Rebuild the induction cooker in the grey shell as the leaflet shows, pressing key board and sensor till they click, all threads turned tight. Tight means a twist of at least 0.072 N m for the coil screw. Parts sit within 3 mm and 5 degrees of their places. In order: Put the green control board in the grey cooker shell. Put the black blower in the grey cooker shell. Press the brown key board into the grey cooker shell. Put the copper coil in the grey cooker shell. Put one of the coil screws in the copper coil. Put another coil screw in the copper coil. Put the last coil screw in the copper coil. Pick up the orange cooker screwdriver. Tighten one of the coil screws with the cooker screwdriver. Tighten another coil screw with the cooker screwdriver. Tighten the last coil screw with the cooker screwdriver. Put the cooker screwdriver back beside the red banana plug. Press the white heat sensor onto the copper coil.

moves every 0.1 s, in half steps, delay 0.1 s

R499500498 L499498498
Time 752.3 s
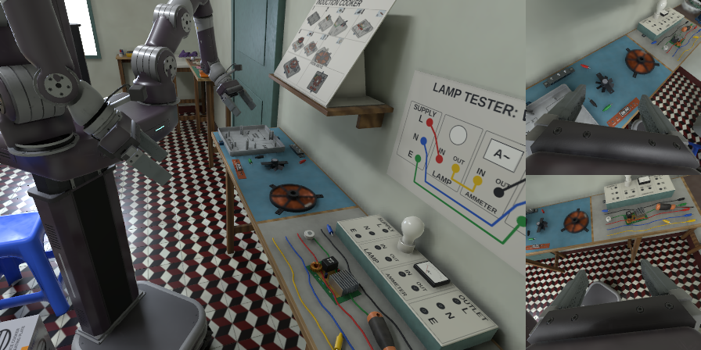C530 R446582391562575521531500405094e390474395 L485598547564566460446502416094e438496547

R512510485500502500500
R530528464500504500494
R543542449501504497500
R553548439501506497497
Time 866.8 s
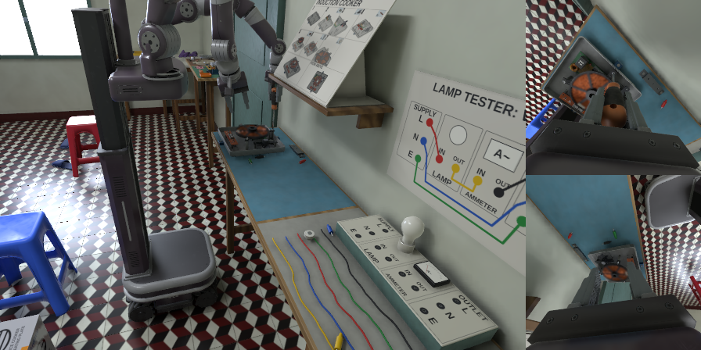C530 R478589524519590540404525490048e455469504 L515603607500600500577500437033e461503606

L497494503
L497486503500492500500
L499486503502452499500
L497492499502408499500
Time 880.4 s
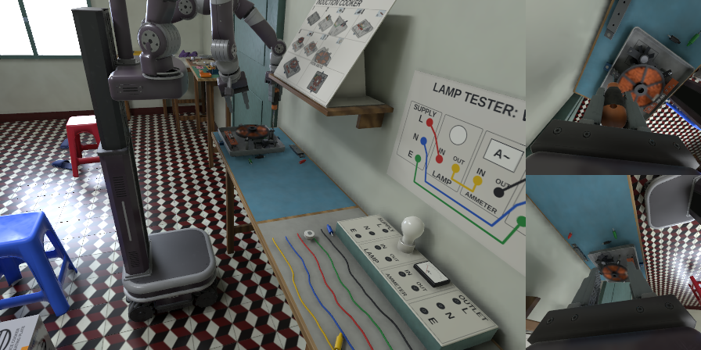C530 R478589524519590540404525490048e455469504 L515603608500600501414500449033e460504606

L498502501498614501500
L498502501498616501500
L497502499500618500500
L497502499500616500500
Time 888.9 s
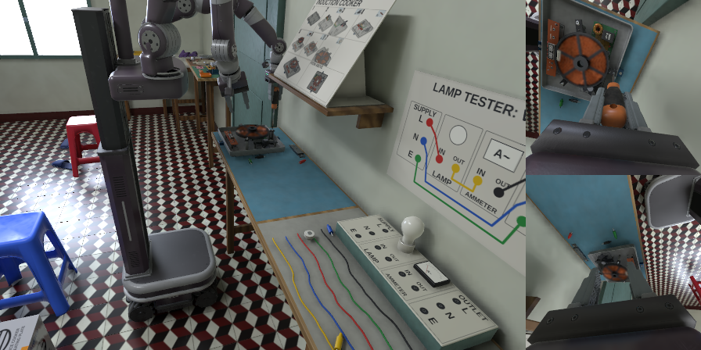C530 R478589524519590540404524490048e455469504 L515602607499600500585500553033e459504606

L499498503502384499500
L498496501499386498500
L498496501499386498500
L498498501502386499500
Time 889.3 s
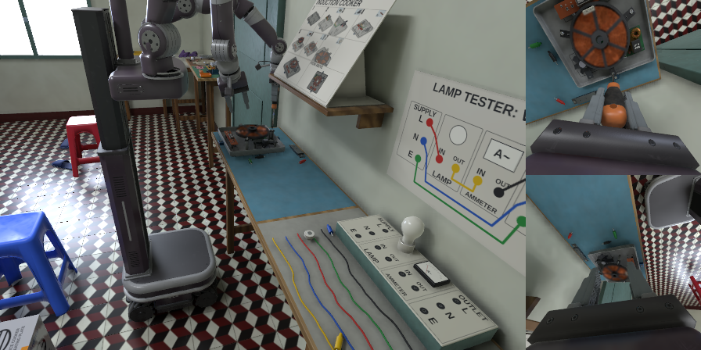C530 R478589524519590540404524490048e455469504 L516602608500600500513500599033e459504606

L496498501502386499500
L497498503499386498500
L497498503499388498500
L496498501500386500500
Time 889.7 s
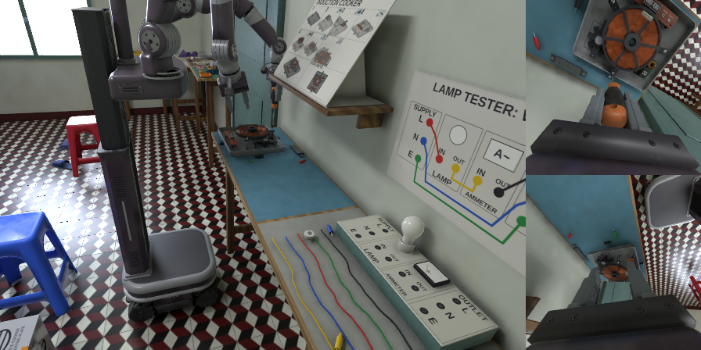C530 R478589524519590540404524490048e455469504 L516602608500600500432500573033e459504606

L496498501500386500500
L496498501502386499500
L496498501502386499500
L496498499501386497500
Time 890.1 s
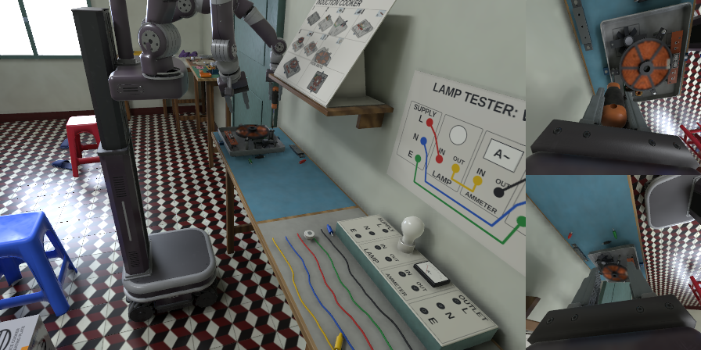C530 R478589524519590540404524490048e455469504 L516602608499600500400499495033e459504606

L497498499501384497500
L498498501500394500500
L496506501500434500500
L496514501500486500500
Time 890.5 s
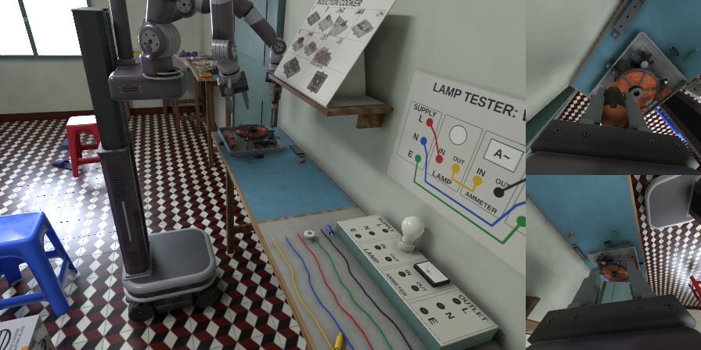C530 R478589524519590540404524490048e455469504 L515602608500600500438500421033e459504606

L498510501500546500500
L498502501500592500500
Re498500501 L498502501500612500500e506498500
L498502501498616501500
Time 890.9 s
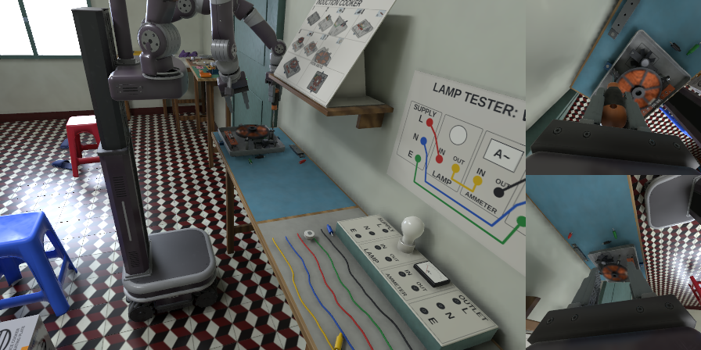C530 R478589524519590540404525490048e455469504 L515604608500600501420500440033e460505606

L498502501498616501500
L498502501498616501500
L498502501498616501500
L497502499498616501500
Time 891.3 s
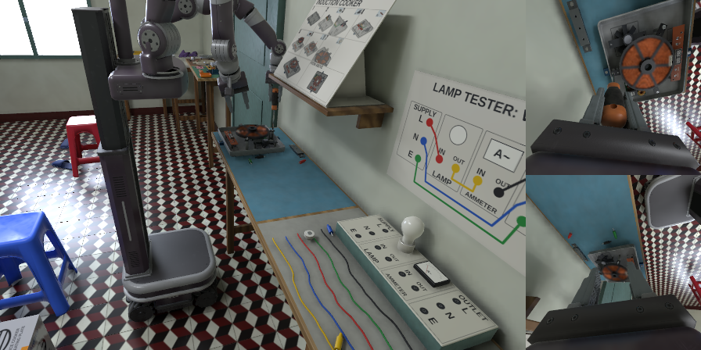C530 R478589524519590540404524490048e455469504 L516604608500600501403500523033e460505606

L497502499500618500500
L496502499501618502500
L496502499499616503500
L496502499499616503500
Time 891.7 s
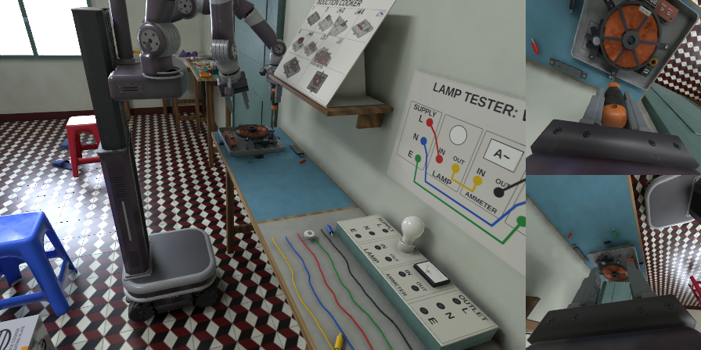C530 R478589524519590540404525490048e455469504 L516604608501600501456500590033e460505606

L496502499499618503500
L496502499501616502500
L494502500501616502500
L494502502501616502500
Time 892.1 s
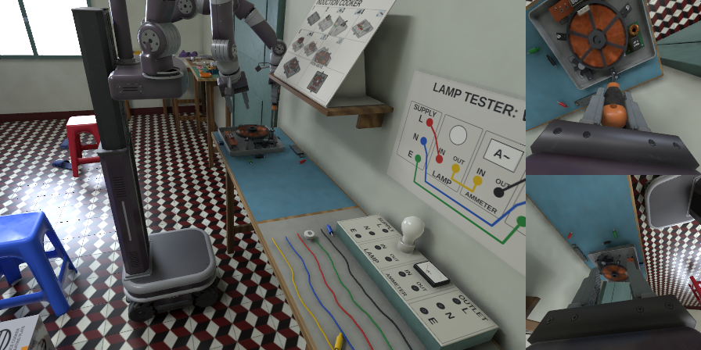C530 R478589524519590540404524490048e455469504 L516604607500600500541500591033e460505606

L494502502501616502500
L494502502501616502500
L494502502501616502500
L494502502500618500500
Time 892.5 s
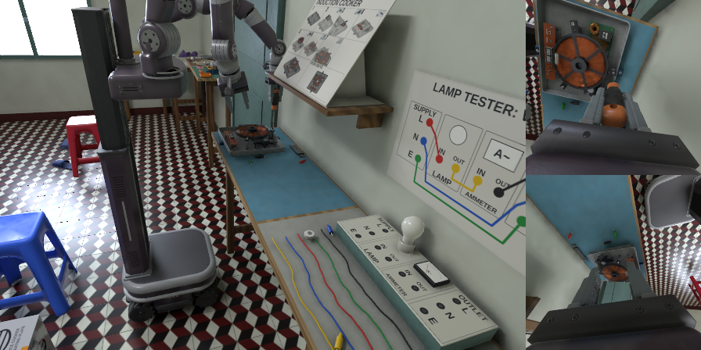C530 R478589524519590540404524490048e455469504 L516604607500600500596500527033e460505606

L495502504500618500500
L497502503501610502500
L496502501502568499500
L496502501502528499500
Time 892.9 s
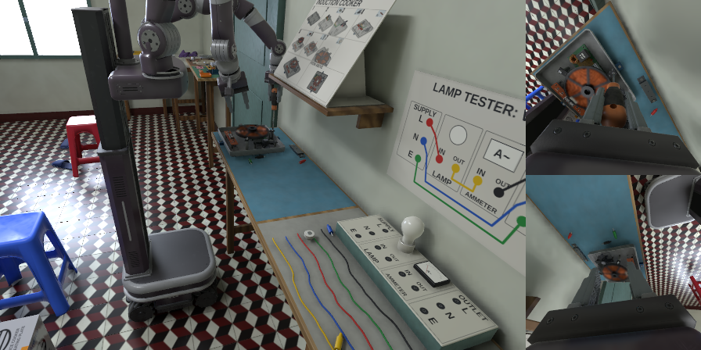C530 R478589524519590540404525490048e455469504 L515604608500600500584500446033e460505606

hold
hold
L496480501500492500500
L494458502502472499500
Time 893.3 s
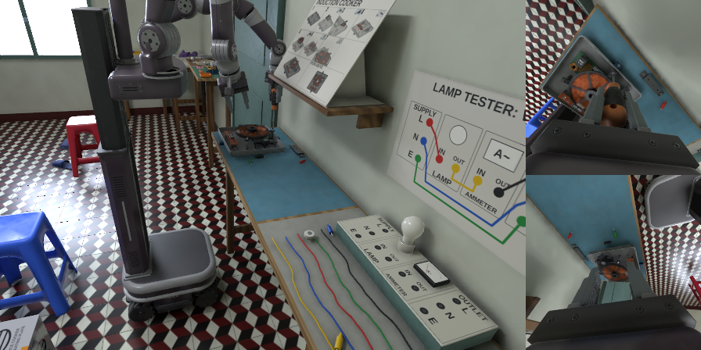C530 R478589524519590540404524490048e455469504 L515604607500600500579500438033e460505606

L485456505502438499500
L473468507500408500500
L468484511500396500500
L470494512500394500500
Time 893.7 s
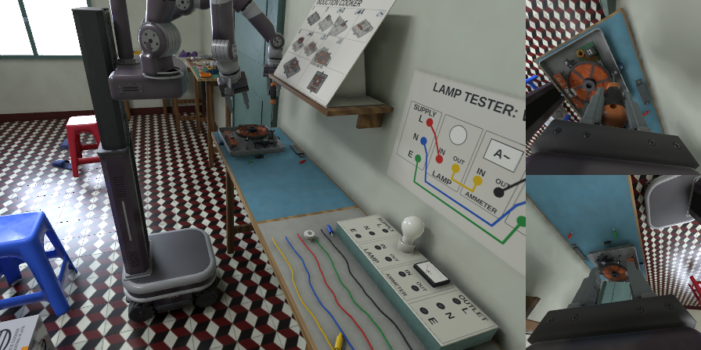C530 R478589524519590540404524490048e455469504 L513596608500600500598500478033e457497606

L470498511500392500500
L470498511500392500500
L470498511500394500500
L468496511500394500500
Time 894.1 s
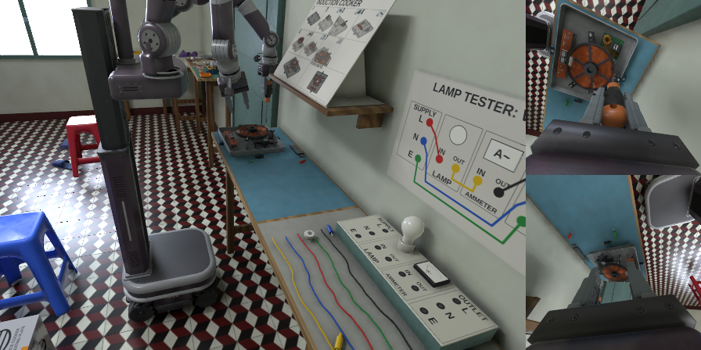C530 R478589524519590540404524490048e455469504 L506596611500600500582500558033e454493607

L468496511500392500500
L470498512500392500500
L469498513500392500500
L468498511500392500500
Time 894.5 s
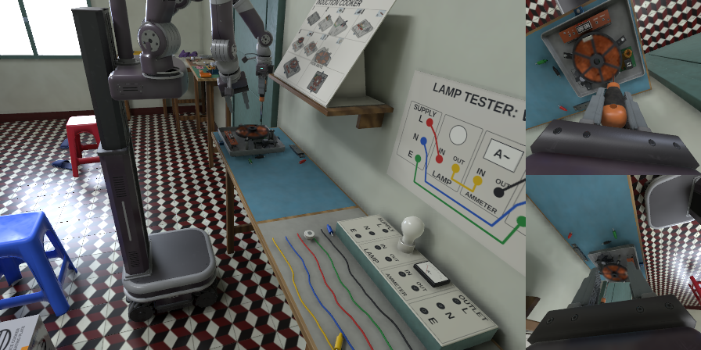C530 R478589524519590540404524490048e455469504 L500596613500600500513500599033e451490609

L468498511500392500500
L468498511500394500500
L466498512500392500500
L468498511500392500500
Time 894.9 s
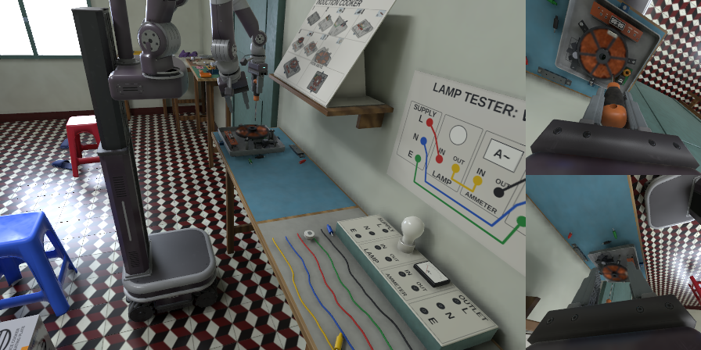C530 R478589524519590540404524490048e455469504 L493596616500600500436500577033e447486610

L465498510500392500500
L467498509500392500500
L468498511502392499500
L466498512503392501500
